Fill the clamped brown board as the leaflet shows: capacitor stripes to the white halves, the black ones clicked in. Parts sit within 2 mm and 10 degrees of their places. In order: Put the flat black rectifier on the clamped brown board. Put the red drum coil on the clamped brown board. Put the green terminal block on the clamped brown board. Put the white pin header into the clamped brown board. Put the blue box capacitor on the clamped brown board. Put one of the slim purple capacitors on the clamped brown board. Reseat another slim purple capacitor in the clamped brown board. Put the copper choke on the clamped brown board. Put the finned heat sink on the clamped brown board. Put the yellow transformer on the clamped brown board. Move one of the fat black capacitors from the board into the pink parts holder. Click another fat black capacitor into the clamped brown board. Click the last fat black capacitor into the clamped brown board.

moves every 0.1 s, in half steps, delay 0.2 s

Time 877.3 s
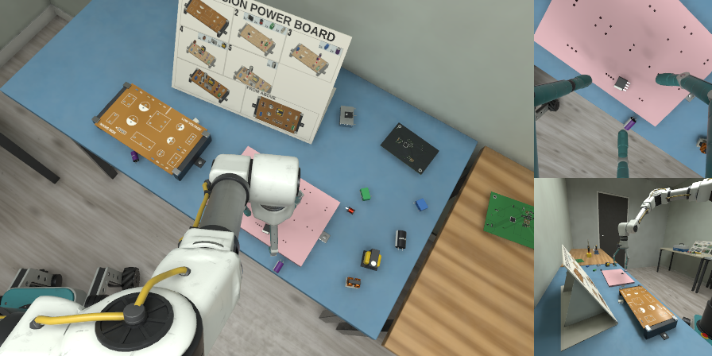C570 R510724305500600500590500457090t500451700i545526700m454526700e476590243

Rt500512472i489494480m511494482
Rt500511477i490494471m510494471
Rt500511487i491495479m509495477
Rt500503496i492495489m508495487
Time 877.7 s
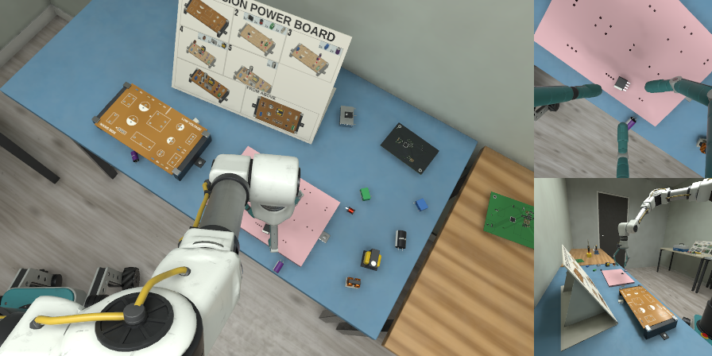C570 R510724305500600500590500457055t500468675i530517684m469517686e476590243

Rt500503499i498499497m503499496
Rt500503500i496498499m503498499
Rt500503499i497499499m503499499
Rt500508496i489494495m510494495
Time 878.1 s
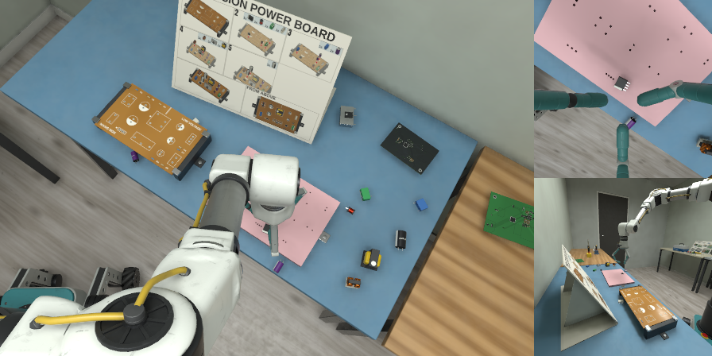C570 R510724305500600500590500457038t500475667i522512668m478513668e476590243

Rt500502499i498499499m502499499
Rt500499501i502501501m499501501
hold
hold
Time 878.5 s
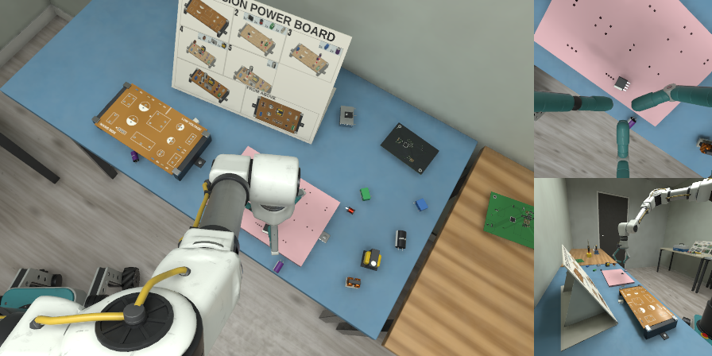C570 R510724305500600500590500457025t500481665i515509665m484509665e476590243

hold
R496526497
R496556497
R496578500
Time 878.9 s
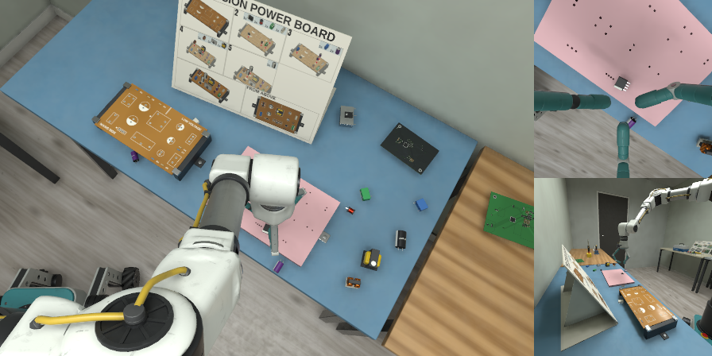C570 R510724305500600500590500457032t500478667i519511667m481511667e476590243

R498576501
R497552499
hold
R496504497
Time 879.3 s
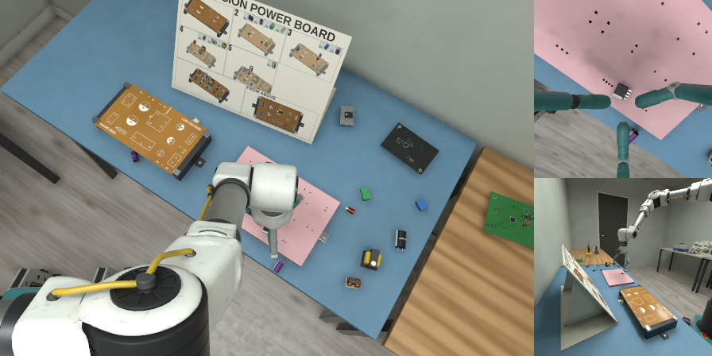C570 R510737305500600500590500457032t500478667i519511667m481512667e476597251

hold
hold
R496508497
R496520497500498500500
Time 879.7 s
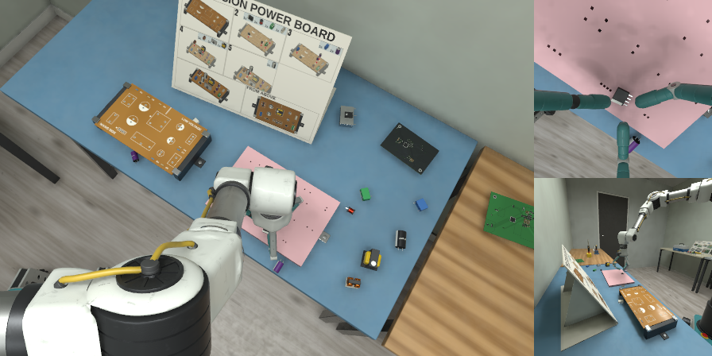C570 R510739305500600500590500457032t500478667i519511667m481512667e476597251

R496530497
R497532499
R496524497
R496516497
